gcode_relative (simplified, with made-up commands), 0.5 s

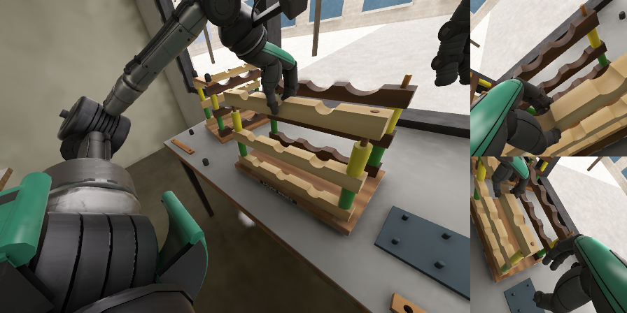R 420 51 1123, 1 0 -100, 80 60 0, 41, tips 14 19 125, 24 75 125, 6 74 125, -10 40 66, -21 39 60. L 467 298 1040, 0 0 -100, -100 -1 0, 22, tips 15 -28 124, 24 -64 125, 5 -65 125, -10 -43 56, -22 -41 51. Base. Head 50 28. Camera 172 70 1196, 43 68 -60, 74 -64 -20

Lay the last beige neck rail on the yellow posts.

T2 G91 G1 X0.3 Y-0.3 Z-2.9 A0.3 B0.4 C0.1 S6.6
T2 M100 (thumb) 0.4 -1.1 -1.0
